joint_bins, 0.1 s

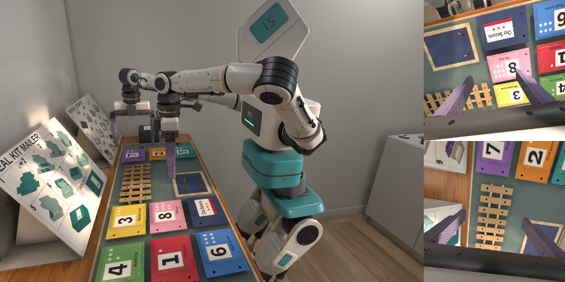R joints 102 5 -83 41 -88 104 -54, 595 -85 146, 0 0 -100, -100 -3 0, 128. L joints 135 31 -126 92 -52 82 44, 469 178 159, 0 0 -100, 4 100 0, 96. Torso joints 306. Base. Camera 503 885 505, -21 -91 -35, -98 21 3

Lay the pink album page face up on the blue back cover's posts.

128 128 128 128 128 128 128 255 125 132 127 131 123 124 168 191 128 128 128 128
